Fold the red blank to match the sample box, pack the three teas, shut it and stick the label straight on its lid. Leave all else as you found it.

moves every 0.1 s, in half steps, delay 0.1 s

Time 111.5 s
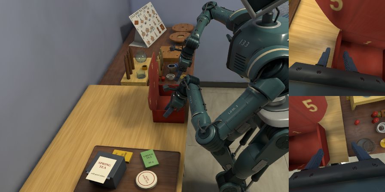C535 R530694576466594506512498599094e590623633 L508698502444582511519499598040e542668422

R534524587498494470500 L543436491
R529538587498494470500 L528462494
R527548584497494471500
R525554583497496471500
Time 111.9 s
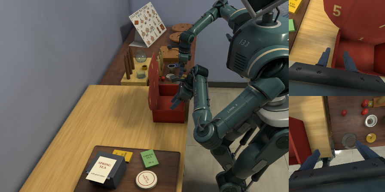C535 R536700594487599502508499600109e602623635 L514689501444582511519499598040e541666422

R522550575498496474500
R514532548499496484500
hold
L500500500
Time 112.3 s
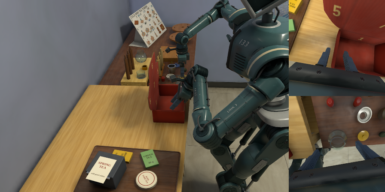C535 R540707604500600500505500600109e603624635 L514689501444582511518500598040e541666422

hold
R500500500500500500500
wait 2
L503500499
hold
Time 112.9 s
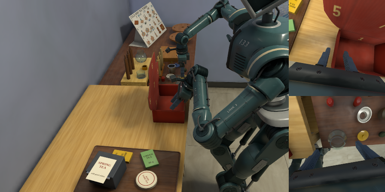C535 R540707604500600500505500600109e603624635 L514689501444582511519500598040e541666423

hold
hold
R497524501500500500470
R496544503500500500465
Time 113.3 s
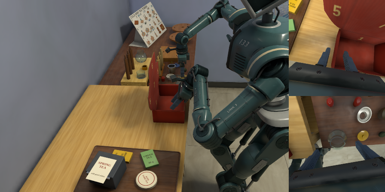C535 R540707604500600500505500600109e602624635 L514689501444582511519500598040e541666423

R498548504
R499542502
R500538500e476500499
R500532500e479500496
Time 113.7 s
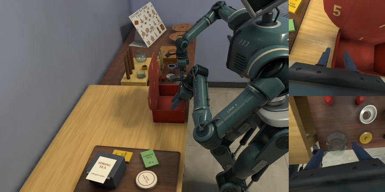C535 R539717605500600500505500600078e598625634 L514689501444582511519500598040e541666423

R498516499
hold
R500500500
R500500500500500500487
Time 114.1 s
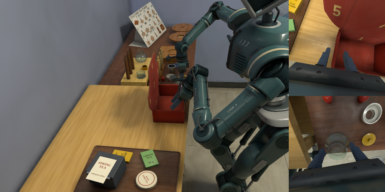C535 R539720605500600500505500600074e596625634 L514689501444582511519500598040e541666423

hold
hold
hold
hold
